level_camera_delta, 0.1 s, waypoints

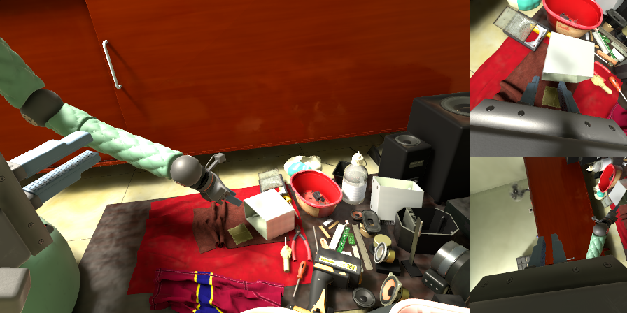R -181 145 275, 46 0 89, 0 100 0, 14. L -65 620 749, 58 77 27, 42 0 -91, 38. Camera 749, -5 52 85, 99 10 0

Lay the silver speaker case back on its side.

R499501500501500501500 L497464484500500500500
